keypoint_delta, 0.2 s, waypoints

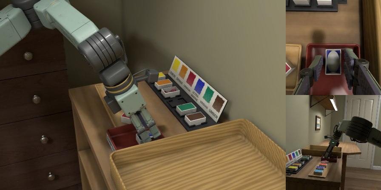R 10 497 653, 38 91 16, 38 0 -92, 38. Camera 1362, 0 52 85, 100 -1 0

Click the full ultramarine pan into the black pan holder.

R498473506499500501499500501
